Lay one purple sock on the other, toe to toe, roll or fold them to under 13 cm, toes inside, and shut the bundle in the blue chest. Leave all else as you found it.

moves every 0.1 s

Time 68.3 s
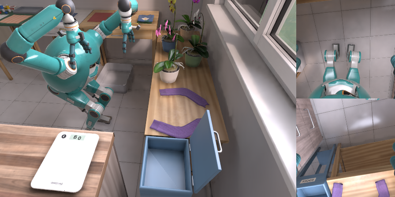C544 R415615443501600500525500597126t500425646i512574647m488574647e353594420 L467632509499600500475500403126t500575645i512426647m488426647e469598580

hold
R500498500 L500498500
R499495500e502497497 L499494500e502500498
R499490500e502493496 L499489500e503497497
R499485500e500486498 L500485500e501492498
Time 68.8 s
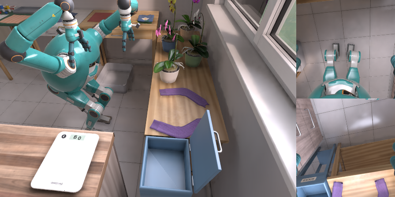C544 R414611443501600500525500597126t500425646i512574647m488574647e354592419 L466629509499600500475500403126t500575645i512426647m488426647e469598579

R499481500e499482500 L500481501e500488498
R499476500500500499500e499479501 L499476500500500499500e499485497
R500474500e499477503 L499475500e498483496
R500476500e499476504 L500476499e497482497
R500479500e499478502 L501479500e498483498
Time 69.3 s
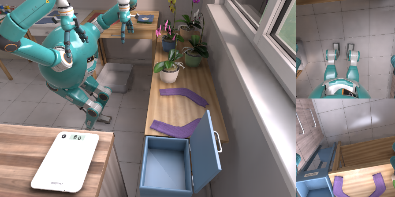C544 R414598443502600500525500597126t500425646i512574647m488574647e353581421 L466616509500600500475500403126t500575645i512426647m488426647e468589577

R500479500e499478502 L500478500e498483499
R500478500e499478502 L500477500e497481499
R500479500e500480500 L500480500e497481500
R500480500e500480500 L500480500e498482500
R500478500e498479502 L500478500e497481499
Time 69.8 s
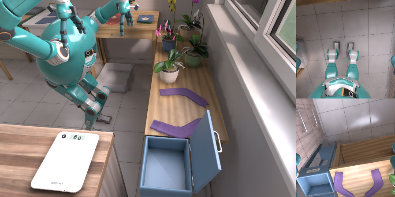C544 R414587443502600500525500597126t500425646i512574647m488574647e353569421 L466604509500600500475500403126t500575645i512426647m488426647e466579576

R499479500e499479501 L500479500e497481500
R499479500e499479500 L499478500e497480500
R500478500e499479500 L499478500e496480500
R500477500500500499500e499478500 L500477500e496479500
R499478500e498478500 L500478500e496479500
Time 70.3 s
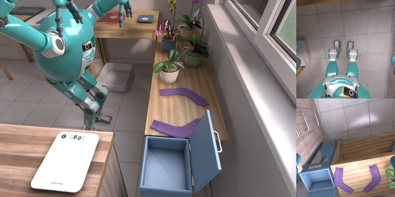C544 R414574443502600500525500597126t500425646i512574647m488574647e352557422 L466592509500600500475500403126t500575645i512426647m488426647e465568576

R499477500e497476502 L499477500500500499500e495478500
R499478501e497476502 L499478500e495478501
R499479501e496475503 L500478500e494477501
R500479500e495474503 L500478500e493478501
R500478500e495473504 L500478499e492478500
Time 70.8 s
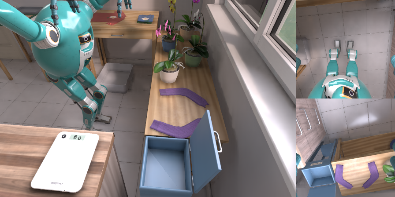C544 R414562443502600500525500597126t500425646i512574647m488574647e350543423 L466579509501600500475500403126t500575645i512426647m488426647e461556576

R500479500e494473505 L500480499e492478501
R501483500e494474505 L501484500e492480502
R502487500e494475504 L501488500500500501500e492483502
R502493499500500501500e496481503 L502494499e494490501
R503498499e500491501 L503500499500500501500
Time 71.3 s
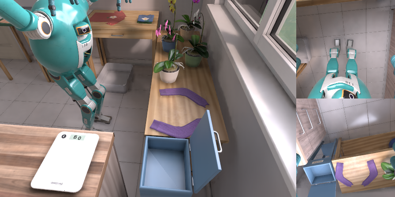C544 R414556443501600500525500597126t500425646i512574647m488574647e347530426 L466573509500600500475500403126t500575645i512426647m488426647e457546576

R503502499
L501500500
hold
hold
hold
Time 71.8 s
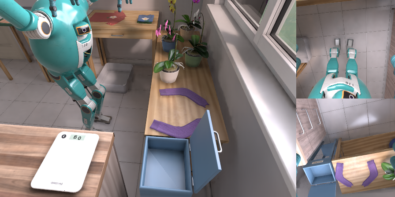C544 R415556443501600500525500597126t500425646i512574647m488574647e348530426 L467574509499600500475500403126t500575645i512426647m488426647e457547576

R499500499500501500500
R499503495500503500500
R498508488500505500500
R498514481501507499500
R498520476501510499500e491515485
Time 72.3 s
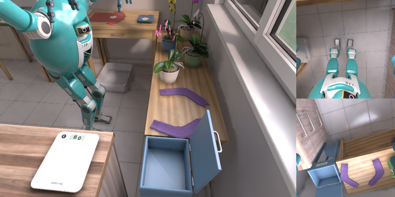C544 R414561437502600501533499594126t500425646i512574647m488574647e347533422 L467574509499600500475500403126t500575645i512426647m488426647e457547576

R498527473500512500500e490518484
R498535473500512500500e492524480
R500542474501512501500e495530476
R502547477501511501500e498533476
R505553484500510501500e502535477
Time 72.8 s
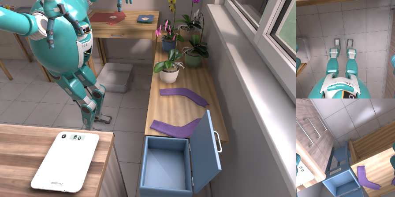C544 R414583422501600502554498584126t500425646i512574647m488574647e344547411 L467574509499600500475500403126t500575645i512426647m488426647e457546576

R508557492500508502500e508537478
R511556501500505502500e514538479
R514555510e519538482
R515552518e523535486
R515547525500498500500e525532489
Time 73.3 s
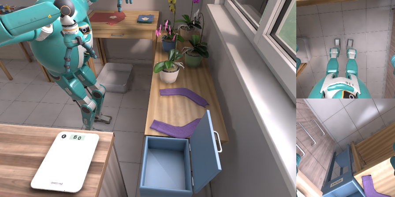C544 R420613426498600502559500581126t500425646i512574647m488574647e352568400 L467574509499600500475500403126t500575645i512426647m488426647e457547576

R514542528499496500500e528526493
R513535530499495499500e527521495
R510529530499495498500e524519498
R507523527500495498500e521514500
R505515521500496498500e516509501
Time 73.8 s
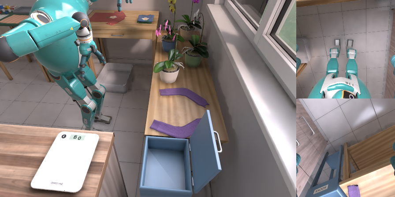C544 R426630441499600500551500586126t500425646i512574647m488574647e366579398 L467574509499600500475500403126t500575645i512426647m488426647e457546576

R503513516500497499500e513507501
R502505510500498499500
hold
hold
hold
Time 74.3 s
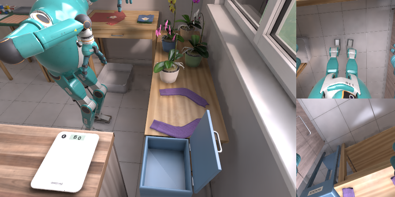C544 R427633445500600500549500587126t500425646i512574647m488574647e370582398 L467574509499600500475500403126t500575645i512426647m488426647e457546576

hold
hold
B501498502
B502495506
B503492511
B505488515
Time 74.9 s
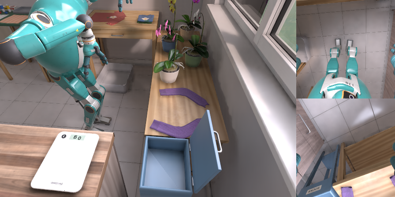C544 R429633444500600500547500588126t500425646i512574647m488574647e372581396 L468574509499600500477500403126t500575645i512426647m488426647e457546576

B507484520
L500500499 B508480524
R501501499 B509477528
B510475532
B512473535
